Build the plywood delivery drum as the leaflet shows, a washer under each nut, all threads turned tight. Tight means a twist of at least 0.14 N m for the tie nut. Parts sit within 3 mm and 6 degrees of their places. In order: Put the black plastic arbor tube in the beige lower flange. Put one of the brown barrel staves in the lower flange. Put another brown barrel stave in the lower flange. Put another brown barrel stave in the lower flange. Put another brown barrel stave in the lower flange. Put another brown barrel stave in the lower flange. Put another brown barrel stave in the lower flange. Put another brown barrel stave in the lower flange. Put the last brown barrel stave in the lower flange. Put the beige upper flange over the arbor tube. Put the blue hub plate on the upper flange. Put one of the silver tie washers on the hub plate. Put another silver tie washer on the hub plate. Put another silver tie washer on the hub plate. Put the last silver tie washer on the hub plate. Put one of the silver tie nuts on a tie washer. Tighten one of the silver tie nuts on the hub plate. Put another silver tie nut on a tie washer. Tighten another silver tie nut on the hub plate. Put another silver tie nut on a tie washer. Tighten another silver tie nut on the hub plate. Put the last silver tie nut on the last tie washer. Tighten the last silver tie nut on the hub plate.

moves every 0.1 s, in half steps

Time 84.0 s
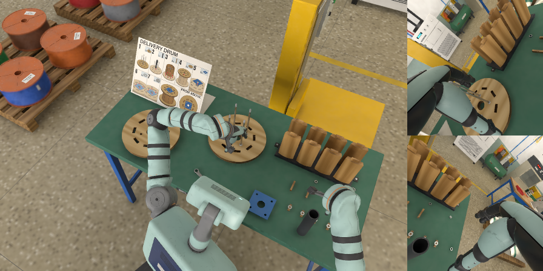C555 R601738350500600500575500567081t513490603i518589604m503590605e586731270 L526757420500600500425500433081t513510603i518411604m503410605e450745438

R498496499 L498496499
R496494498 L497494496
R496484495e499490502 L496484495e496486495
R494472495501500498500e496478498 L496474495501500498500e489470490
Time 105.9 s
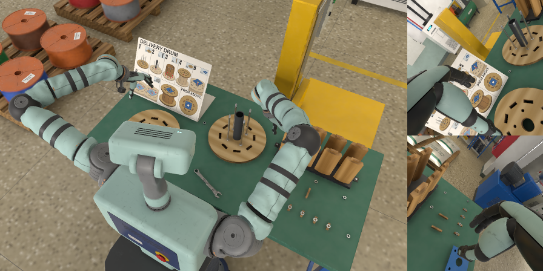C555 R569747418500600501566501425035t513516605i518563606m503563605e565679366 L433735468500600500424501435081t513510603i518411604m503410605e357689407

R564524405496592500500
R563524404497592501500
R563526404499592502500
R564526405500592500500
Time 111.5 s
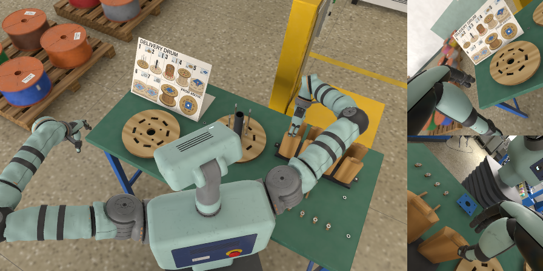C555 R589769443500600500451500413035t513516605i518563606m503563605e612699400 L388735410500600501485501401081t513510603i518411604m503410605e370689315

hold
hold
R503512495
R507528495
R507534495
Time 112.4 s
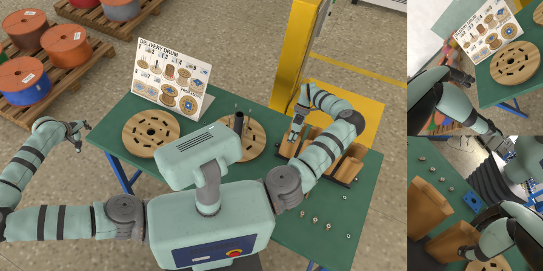C555 R590780442500600500451500413035t513516605i518563606m503563605e612703402 L388735410500600501485501401081t513510603i518411604m503410605e370689315

hold
hold
Rt500503500i500496500m500497500
Rt500509500i500490500m500491500
Rt500513500i500487500m500488500
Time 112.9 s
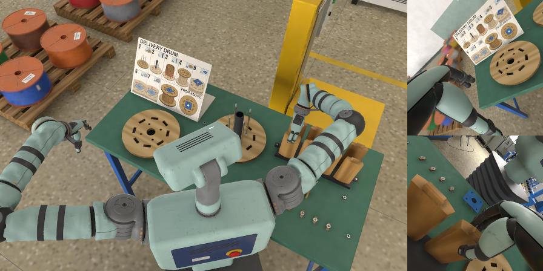C555 R590780442500600500451500413029t513518605i518559606m503560605e612704402 L388735410500600501485501401081t513510603i518411604m503410605e370689315

Rt500504499i500497499m500499499
Rt501510497i500493498m500497499
Rt502517494i500489496m500495498
R501496498t502520493i499486495m500492498
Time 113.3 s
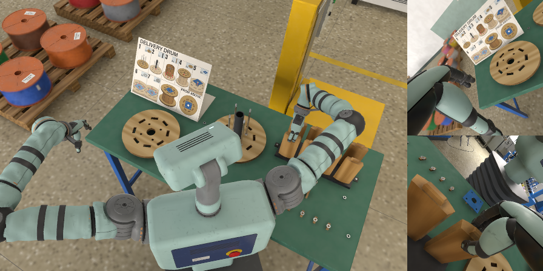C555 R590780442500600500451500413017t513525604i518554605m503555605e612704402 L388735410500600501485501401081t513510603i518411604m503410605e370689315

R501490498
R499482497m501494498
R499476497
R501474498
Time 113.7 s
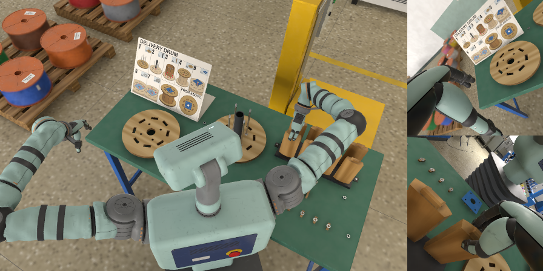C555 R590777442500600500451500413015t513526604i517553605m503554605e612702401 L388735410500600501485501401081t513510603i518411604m503410605e370689315

R501476498
R499482497
hold
hold
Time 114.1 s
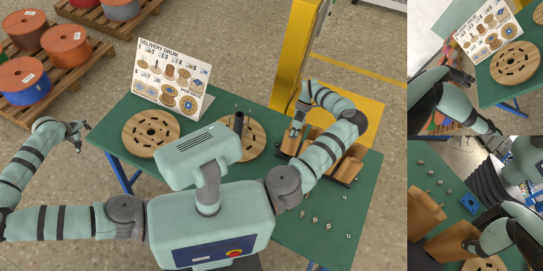C555 R590774442500600500451500413015t513526604i517553605m504554605e612701400 L388735410500600501485501401081t513510603i518411604m503410605e370689315

R501496498
hold
R495496497
R471496494500508500500
